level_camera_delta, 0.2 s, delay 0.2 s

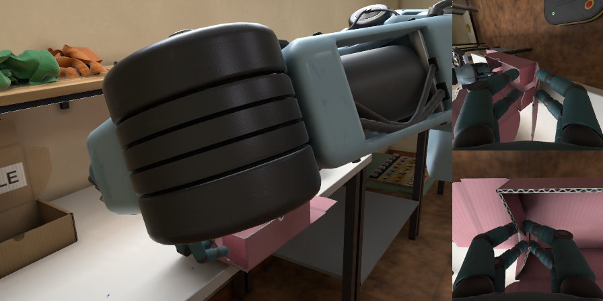R 96 384 821, -10 99 10, -67 1 -75, 0, tips 18 -13 129, 19 0 128, -19 7 130, -19 -7 131. L -29 318 570, 47 71 52, -48 70 -53, 24, tips 18 20 131, 19 -20 131, -19 -20 131, -19 22 132. Base. Camera 428, -2 30 96, 100 5 0

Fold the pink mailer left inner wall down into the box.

R501507501500500500501t500520490i500473479m500467475r500536473 L548473554501500499501t500501500i500500500m500500500r500495499 B500500500
